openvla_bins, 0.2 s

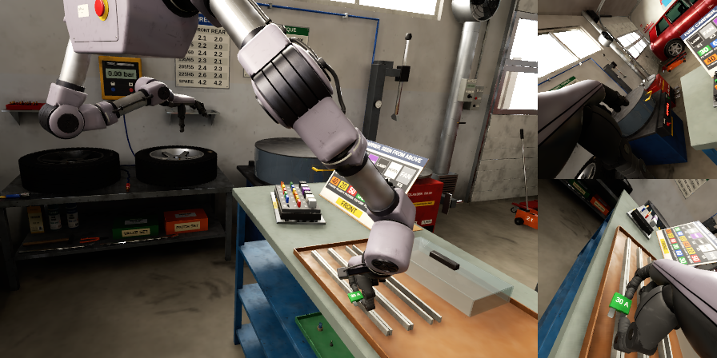R 206 265 763, 11 93 36, -8 -35 93, 15, tips 16 24 109, 23 65 109, 5 44 66, -12 42 59, -27 39 53. L -296 -227 1353, 19 73 66, -66 59 -46, 96, tips 15 12 123, 26 -105 124, 5 -106 125, -16 -106 122, -40 -102 103. Base. Camera 508, 5 -95 -29

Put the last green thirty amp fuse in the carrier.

128 120 138 130 122 129 2 128 128 128 128 128 128 128 128 128 128 128 128 128 128 128 128 128 128 128 128 128 255 128 128 128 128 128 128 128 128 128 128 128 128 128 128 128 128 128 128
